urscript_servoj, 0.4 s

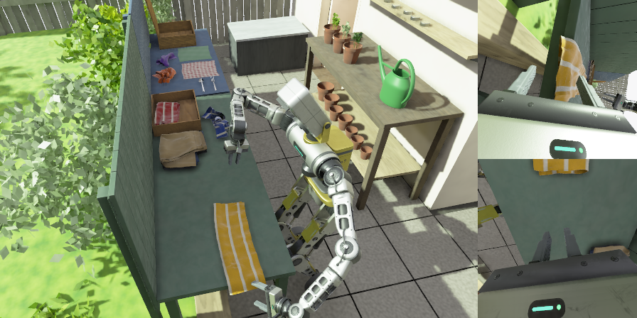R joints 108 51 -93 126 96 -90 -15, 375 -171 975, 18 0 -98, 98 -1 18, 26. L joints 48 67 -74 52 165 -68 -39, 492 422 800, 47 -78 -40, -7 -49 87, 80. Torso joints 347. Base. Camera 747 1034 2112, -24 -71 -66, -94 34 -3
servoj([1.8883, 0.8969, -1.6233, 2.1914, 1.6745, -1.5646, -0.2688]) # right
rq_move(194) # right
servoj([0.8451, 1.1631, -1.2829, 0.9025, 2.8805, -1.1912, -0.6803]) # left
rq_move(69) # left
set_torso([0.347])
set_base([0.000, 0.000, 0.0000])

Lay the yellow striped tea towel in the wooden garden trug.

servoj([0.7992, 1.1352, -1.2245, 0.8937, 2.8793, -1.1880, -0.6713]) # left
set_base([0.000, 0.000, 0.0003])
